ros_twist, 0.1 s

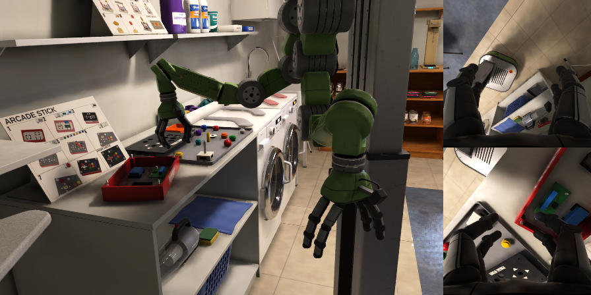R 513 -183 113, -8 -1 -100, 86 50 -8, 60, tips 18 -38 147, 18 38 147, -18 38 147, -18 -38 147. L 86 439 75, 0 0 -100, 92 39 0, 126, tips 18 74 147, 18 -74 147, -18 -74 147, -18 74 147. Base. Camera 294 1100 477, 4 -96 -29, -100 -3 -5

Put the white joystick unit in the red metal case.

right_twist: {linear: {x: -0.144, y: -0.177, z: 0.129}, angular: {x: 0.15, y: -0.21, z: 1.62}}
right_gripper: {position: 0.063}
right_thumb: {thumb_x: 0.000, thumb_y: 0.000, thumb_z: 0.000}
right_index: {index_x: 0.000, index_y: 0.000, index_z: 0.000}
right_middle: {middle_x: 0.000, middle_y: 0.000, middle_z: 0.000}
right_ring: {ring_x: 0.000, ring_y: 0.000, ring_z: 0.000}
left_twist: {linear: {x: -0.002, y: -0.003, z: 0.002}, angular: {x: 0.00, y: 0.00, z: 0.00}}
left_gripper: {position: 0.126}
left_thumb: {thumb_x: 0.000, thumb_y: 0.000, thumb_z: 0.000}
left_index: {index_x: 0.000, index_y: 0.000, index_z: 0.000}
left_middle: {middle_x: 0.000, middle_y: 0.000, middle_z: 0.000}
left_ring: {ring_x: 0.000, ring_y: 0.000, ring_z: 0.000}
cmd_vel: {linear: {x: 0.000, y: 0.000}, angular: {z: 0.00}}
